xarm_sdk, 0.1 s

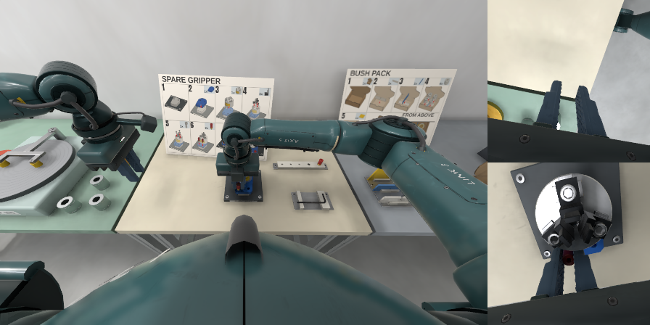R 397 17 914, 0 1 -100, -1 -100 -1, 13. L 359 270 1022, 0 1 -100, -100 0 0, 20. Base. Head 0 48. Camera 108 0 1340, 67 0 -74, 0 -100 0
right.set_servo_cartesian([397.4, 16.8, 913.8, -179.6, 0.1, -0.4])
right.set_gripper_position(104)
left.set_servo_cartesian([359.1, 269.5, 1022.5, 179.8, 0.7, -89.9])
left.set_gripper_position(151)
base.move(0.0, 0.0, 0.0)
head.move(0.1, 48.0)

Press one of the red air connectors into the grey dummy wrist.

right.set_servo_cartesian([397.5, 16.8, 915.6, -179.6, 0.0, -0.5])
right.set_gripper_position(220)
left.set_servo_cartesian([359.0, 269.6, 1022.5, 179.9, 0.7, -89.9])
head.move(0.2, 48.0)
